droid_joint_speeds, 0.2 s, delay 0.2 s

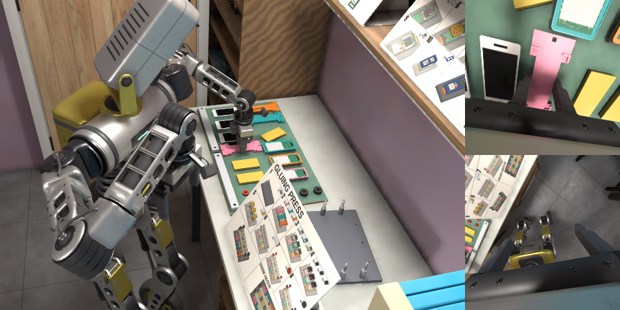R joints 107 41 -64 117 -59 115 -94, 307 -149 419, 0 0 -100, 0 -100 0, 110. L joints 110 130 -137 115 -116 69 38, 151 498 22, 0 0 -100, 67 -74 0, 37. Torso joints 464. Base. Camera 730 -778 1211, -33 68 -66, 88 47 5

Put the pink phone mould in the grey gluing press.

[0.00, 0.01, 0.00, 0.01, 0.00, 0.00, 0.00, 0.00, -0.17, 0.04, 0.35, 0.19, 0.14, 0.19, 0.00, 0.73, 0.000, 0.000, 0.000, 0.00]
